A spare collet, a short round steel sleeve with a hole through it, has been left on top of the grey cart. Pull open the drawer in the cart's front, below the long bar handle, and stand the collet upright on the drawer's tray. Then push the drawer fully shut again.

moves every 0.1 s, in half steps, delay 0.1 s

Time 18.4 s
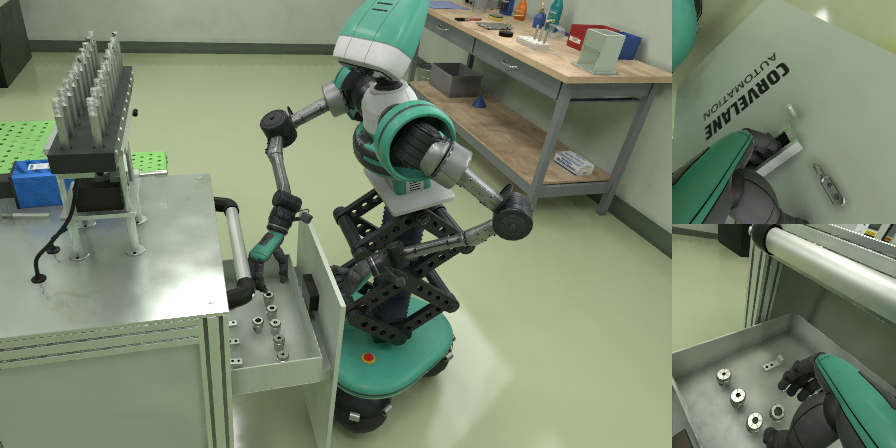C532 R479717526522594475426499432047t515516625i521578626m504578626r488578622l473580610e471656637 L512719530406476474523403507078t515500625i521407625m504407625r488407622l473409608e625657527

R538400530
R528396529
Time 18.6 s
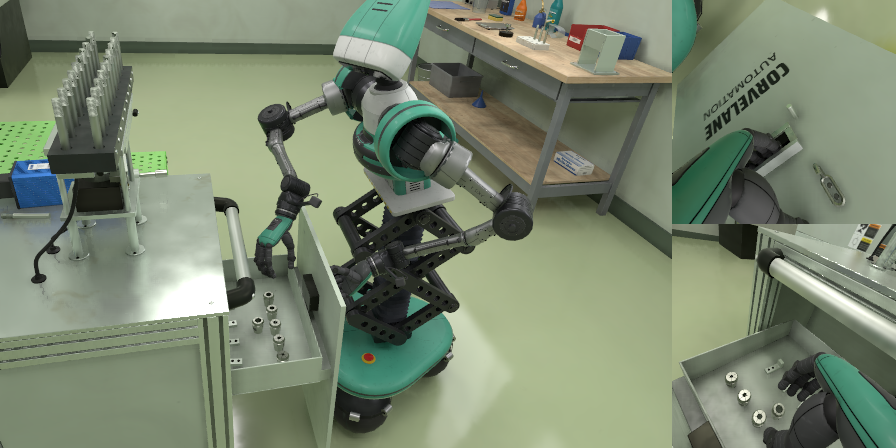C532 R484707529522594475427499432047t515516625i521578626m504578626r488578622l473580610e468653640 L512719530406476474523403507078t515500625i521407626m504407625r488407622l473409608e625657527

R519398530 Lm500502499l502508502
R518402528
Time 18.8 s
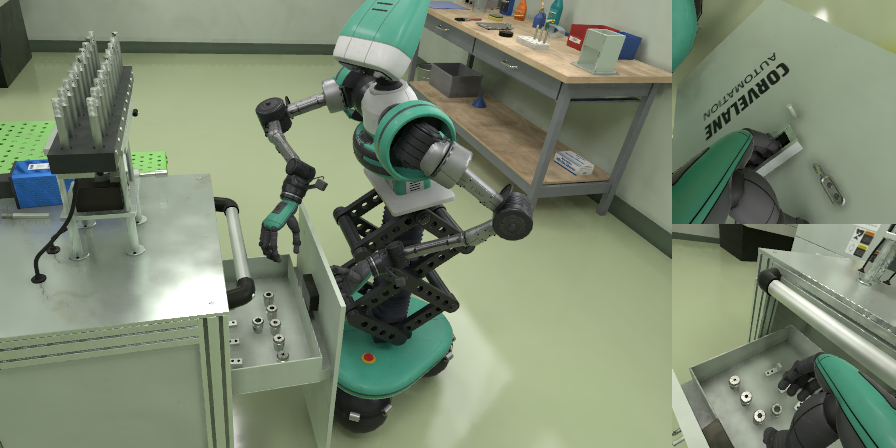C532 R486696532522594474427499432047t515516625i521578626m504578626r488578622l473580610e466648643 L512719530406476474523403507078t515500625i521407626m504407625r488406622l473409608e625657527

R516416524
R513432519
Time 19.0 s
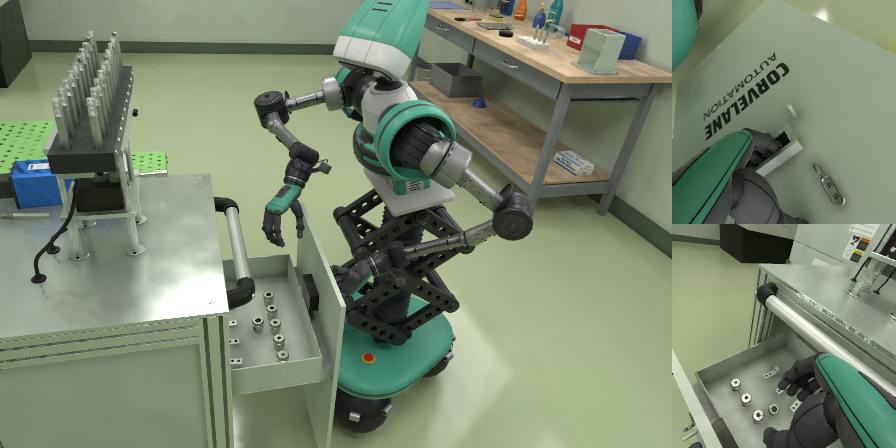C532 R488686535523594474427499432047t515516625i521578626m504578626r488578622l473580610e464643644 L512719530406476474523403507078t515500625i521407626m504407625r488406621l473409608e625657527

R507460511
R505484504 Lm500501500
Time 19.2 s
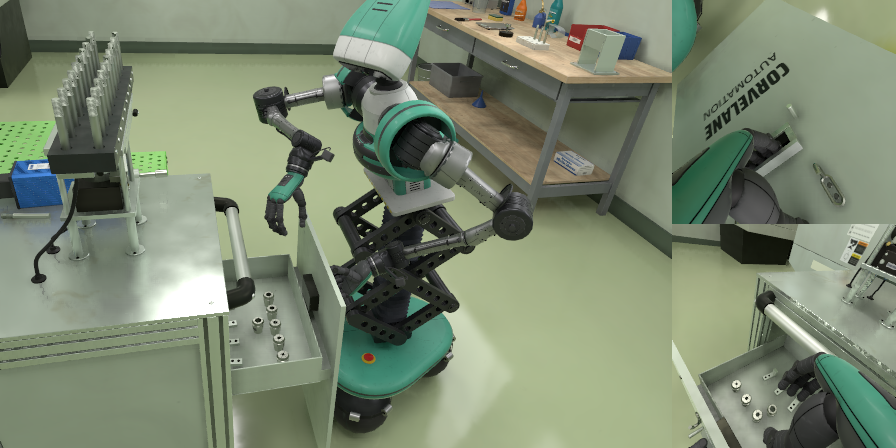C532 R489679537523594475427499432047t515516625i521578626m504578626r488578622l473580610e463640646 L512719530406476474523403507078t515500625i521407626m504407625r488406621l473409608e625657527

R502496501
Lm500501501
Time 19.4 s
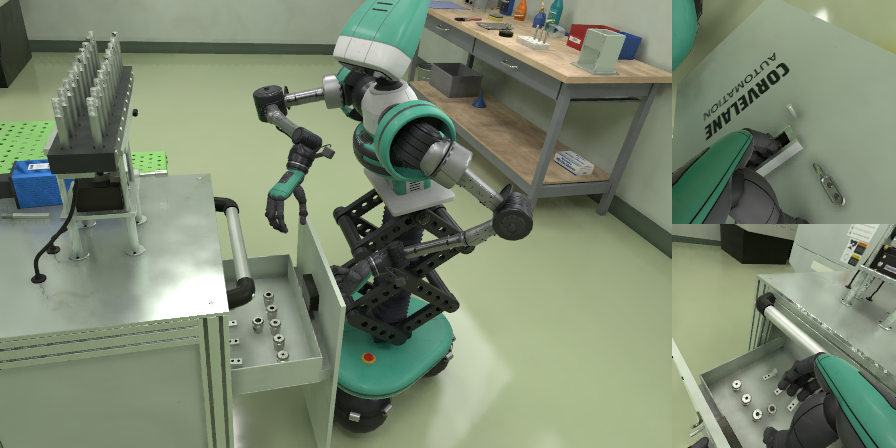C532 R489679537523594475427500432047t515516625i521578626m504578626r488578622l473580610e463639646 L512719530406476474523403507078t515500625i521407626m504407625r487406621l473409608e625657527

Li500506500l501509502
hold
L497496497501500498500
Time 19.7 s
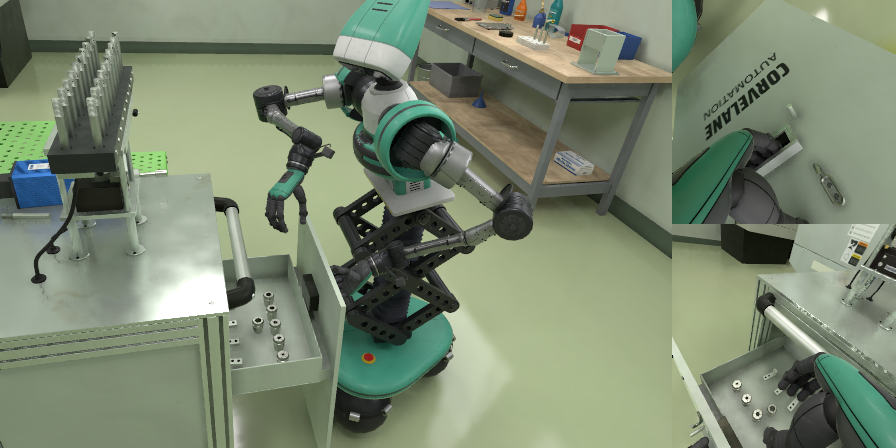C532 R489679537523594475427500432047t515516625i521578626m504578626r488578622l473580610e463639646 L512719530406476474523403507078t515500625i521407625m504406625r487406621l473409608e625657527

L488496495503500497500
L475496492504498493500
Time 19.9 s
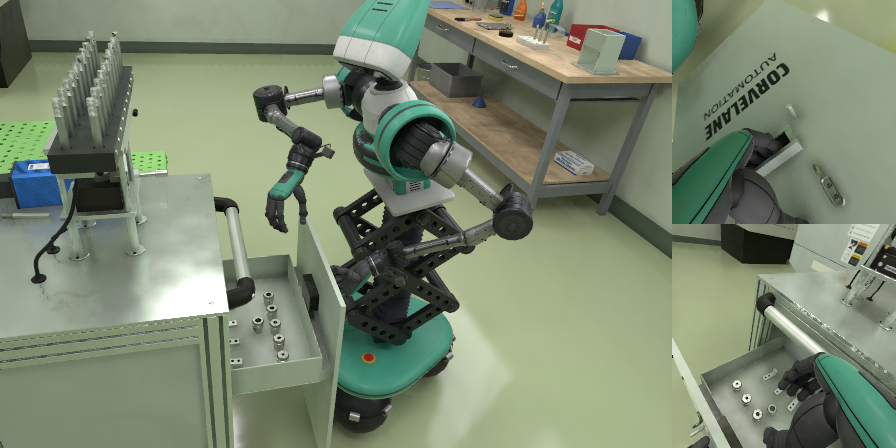C532 R489679537523594475427500432047t515516625i521578626m504578626r488578622l473580610e463639646 L511720530406477474522403507077t515500625i521408625m504408626r487406621l473409608e625657528

R500500500 L459496486505498488500
L442496482505498488500
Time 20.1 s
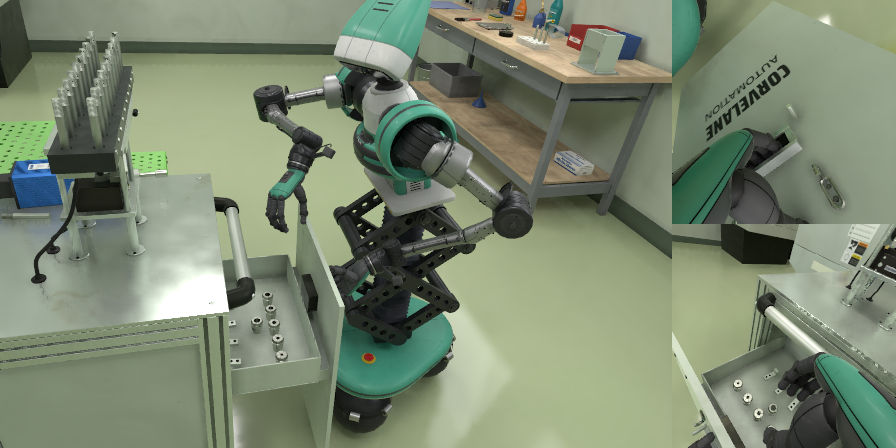C532 R489679537523594475427500432047t515516625i521578626m504578626r488578622l473580610e463639646 L509720529406481473518402506077t515501624i521409625m504409626r487406621l473410608e625657531

L426496479i500502501m500498500
L416496476504500495500t501497500m500498499
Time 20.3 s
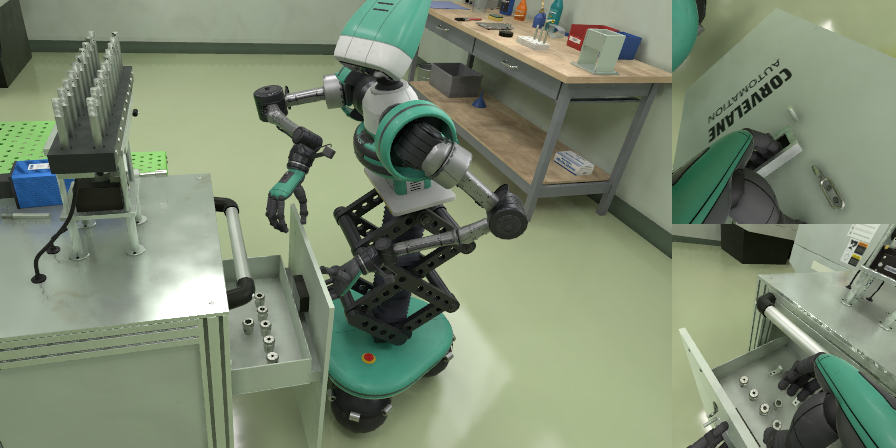C532 R489679537523594475427500432047t515516625i521578626m504578626r488578622l473580610e463639646 L501720526405484472515401505078t514502624i521409625m504408626r487406621l473410608e622664534

L405498472
L398498471i500502500
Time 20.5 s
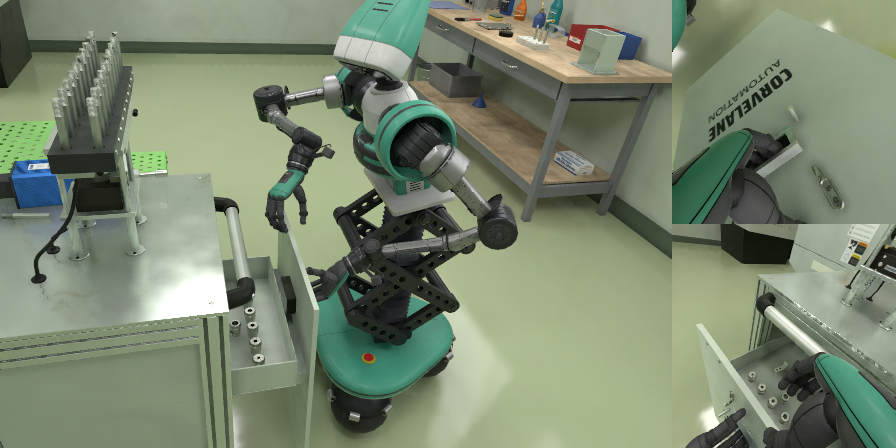C532 R489679537523594475427500432047t515516625i521578626m504578626r488578622l473580610e463639646 L494720524405484472515401505078t514502624i521409626m504408625r487406621l473410608e619667532

L394498470t502496501i500501500
L393498472m500497500
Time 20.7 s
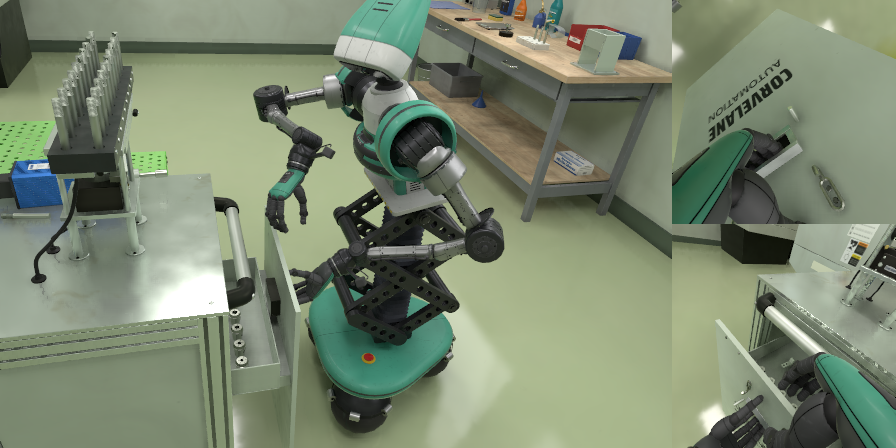C532 R489679537523594475427500432047t515516625i521578626m504578626r488578622l473580610e463639646 L483720522405484472515401505078t514502624i521409626m504409625r487406621l473410608e611674526

L396498472501502496500t502495501
L404496474i500500499m500496501
